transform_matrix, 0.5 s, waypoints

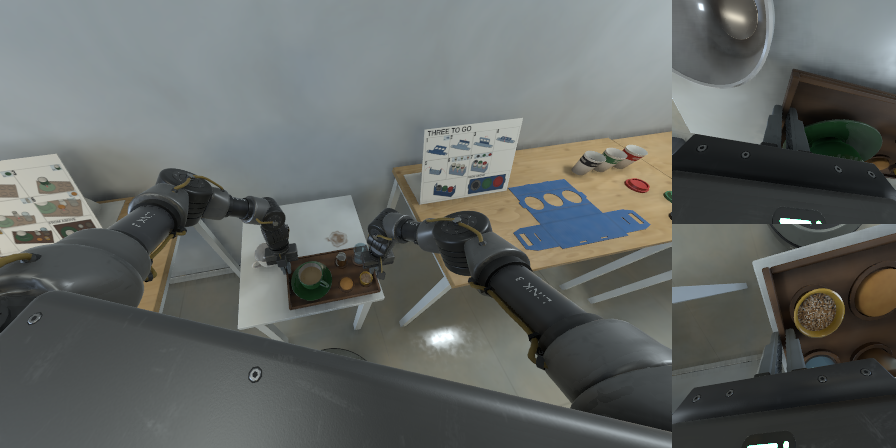R 507 -58 750, -4 -2 -100, -39 92 0, 8. L 437 273 753, -21 -9 -97, 39 -92 0, 8. Base. Head 11 54. Camera 123 15 1566, 57 12 -81, 20 -98 0
right matrix: -0.920 -0.390 -0.042 0.507 -0.390 0.921 -0.015 -0.058 0.045 0.003 -0.999 0.750; gripper: 0.008
left matrix: 0.898 0.388 -0.207 0.437 0.378 -0.922 -0.086 0.273 -0.224 -0.001 -0.975 0.753; gripper: 0.008
base: 0.000 0.000 0.000
head: 0.199 0.949

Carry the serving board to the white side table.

right matrix: -0.918 -0.394 -0.042 0.507 -0.393 0.919 -0.017 -0.058 0.045 0.001 -0.999 0.723; gripper: 0.000
left matrix: 0.897 0.389 -0.207 0.438 0.379 -0.921 -0.087 0.273 -0.225 0.000 -0.974 0.727; gripper: 0.000
head: 0.198 0.949
